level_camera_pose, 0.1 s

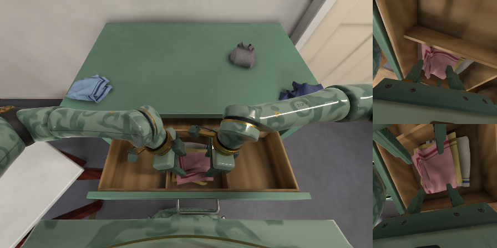R 73 460 117, -19 97 -15, 6 16 98, 56. L -14 458 119, 40 90 -15, 1 16 99, 56. Base. Head 0 60. Camera 1187, 0 87 50, 100 0 0
R518615279481597485506516598056 L497614280540590485501516599056 B500500500 E500500

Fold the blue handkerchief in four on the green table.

R518612280481597485506517598056 L497612280540591485501516599056
